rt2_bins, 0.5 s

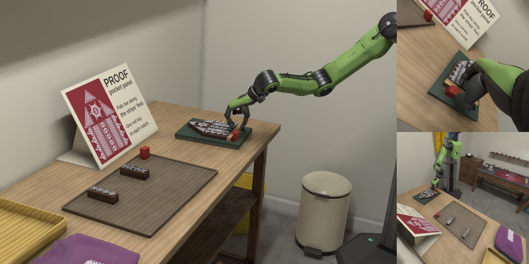R 510 -522 81, -11 -8 -99, 44 -90 3, 26, tips 15 26 124, 23 67 126, 7 67 125, -10 42 59. Base. Camera 1967 775 854, -64 -66 -39, -73 68 3

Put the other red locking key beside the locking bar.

0 120 128 153 131 110 90 176 128 127 128 128 130 127 128 130 128 128 127 132 128 128 128
